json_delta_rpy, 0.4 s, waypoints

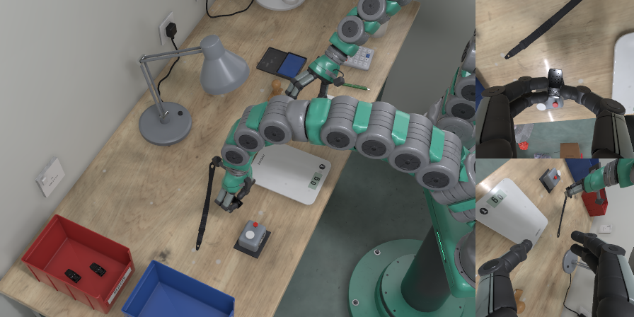R 518 -208 235, 60 44 -67, 69 14 71, 61, tips 0 -45 146, 12 33 147, -12 33 147. L 706 18 102, 5 8 -100, -72 -69 -9, 15, tips 0 16 129, 12 -16 131, -12 -16 131. Camera 728 848 1502, -2 -57 -82, -100 5 -1

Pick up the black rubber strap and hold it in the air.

{"right": {"position": {"x": 13.8, "y": 61.0, "z": -0.3}, "rotation": {"roll": -21.9, "pitch": 0.7, "yaw": 15.6}, "grip": 0.27, "thumb": {"thumb_x": 0.0, "thumb_y": 17.5, "thumb_z": 0.0}, "index": {"index_x": 0.0, "index_y": -9.4, "index_z": 0.0}, "middle": {"middle_x": 0.0, "middle_y": -9.4, "middle_z": 0.0}}, "left": {"position": {"x": -3.0, "y": 25.2, "z": 54.8}, "rotation": {"roll": -4.5, "pitch": -5.4, "yaw": 12.4}, "grip": 0.00, "thumb": {"thumb_x": 0.0, "thumb_y": -4.8, "thumb_z": -2.2}, "index": {"index_x": 0.0, "index_y": 5.0, "index_z": -2.3}, "middle": {"middle_x": 0.0, "middle_y": 4.0, "middle_z": -1.5}}}
